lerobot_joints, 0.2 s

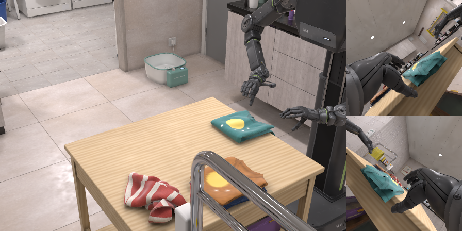R joints -2 55 -63 112 -105 -38 135, 356 -114 857, 65 43 -63, 52 35 78, 73, tips 12 -4 104, 18 82 105, 3 82 105, -10 83 103, -23 82 89. L joints -37 9 -2 113 -61 28 63, 348 115 857, 66 -40 -63, -54 33 -78, 73, tips 12 4 105, 18 -82 106, 3 -82 105, -11 -82 102, -24 -83 89. Torso joints 792. Base. Camera 1544 1182 1776, -45 -74 -50, -85 52 -1
{"right_j1.pos": -1.5, "right_j2.pos": 54.8, "right_j3.pos": -63.4, "right_j4.pos": 112.3, "right_j5.pos": -105.0, "right_j6.pos": -38.2, "right_j7.pos": 135.4, "right_grip.pos": 91, "right_thumb_x.pos": 12.1, "right_thumb_y.pos": -3.9, "right_thumb_z.pos": 104.2, "right_index_x.pos": 17.6, "right_index_y.pos": 82.1, "right_index_z.pos": 105.1, "right_middle_x.pos": 2.9, "right_middle_y.pos": 82.1, "right_middle_z.pos": 104.9, "right_ring_x.pos": -10.1, "right_ring_y.pos": 83.0, "right_ring_z.pos": 102.6, "right_little_x.pos": -23.5, "right_little_y.pos": 82.4, "right_little_z.pos": 88.6, "left_j1.pos": -36.7, "left_j2.pos": 8.7, "left_j3.pos": -2.5, "left_j4.pos": 113.2, "left_j5.pos": -61.4, "left_j6.pos": 27.9, "left_j7.pos": 63.3, "left_grip.pos": 91, "left_thumb_x.pos": 12.2, "left_thumb_y.pos": 3.9, "left_thumb_z.pos": 104.7, "left_index_x.pos": 17.7, "left_index_y.pos": -82.3, "left_index_z.pos": 105.8, "left_middle_x.pos": 3.4, "left_middle_y.pos": -82.0, "left_middle_z.pos": 105.4, "left_ring_x.pos": -10.5, "left_ring_y.pos": -82.5, "left_ring_z.pos": 102.1, "left_little_x.pos": -23.8, "left_little_y.pos": -82.7, "left_little_z.pos": 88.6, "t1.pos": 791.5, "forward.pos": 0.0, "left.pos": 0.0, "turn_left.pos": 0.0}

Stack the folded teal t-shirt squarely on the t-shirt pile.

{"right_j1.pos": 2.5, "right_j2.pos": 49.4, "right_j3.pos": -68.1, "right_j4.pos": 101.1, "right_j5.pos": -118.0, "right_j6.pos": -45.7, "right_j7.pos": 147.9, "right_grip.pos": 93, "right_thumb_x.pos": 12.1, "right_thumb_y.pos": -4.9, "right_thumb_z.pos": 104.2, "right_index_x.pos": 17.6, "right_index_y.pos": 82.6, "right_index_z.pos": 105.1, "right_middle_x.pos": 3.0, "right_middle_y.pos": 82.5, "right_middle_z.pos": 104.9, "right_ring_x.pos": -10.0, "right_ring_y.pos": 83.2, "right_ring_z.pos": 102.5, "right_little_x.pos": -23.4, "right_little_y.pos": 82.9, "right_little_z.pos": 88.0, "left_j1.pos": -32.5, "left_j2.pos": 3.2, "left_j3.pos": 0.1, "left_j4.pos": 102.8, "left_j5.pos": -51.7, "left_j6.pos": 39.3, "left_j7.pos": 50.5, "left_grip.pos": 93, "left_thumb_x.pos": 12.2, "left_thumb_y.pos": 4.6, "left_thumb_z.pos": 104.7, "left_index_x.pos": 17.7, "left_index_y.pos": -83.3, "left_index_z.pos": 105.8, "left_middle_x.pos": 3.4, "left_middle_y.pos": -82.4, "left_middle_z.pos": 105.4, "left_ring_x.pos": -10.5, "left_ring_y.pos": -83.5, "left_ring_z.pos": 102.1, "left_little_x.pos": -23.8, "left_little_y.pos": -82.9, "left_little_z.pos": 88.8, "t1.pos": 791.6, "forward.pos": 0.0, "left.pos": 0.0, "turn_left.pos": 0.0}
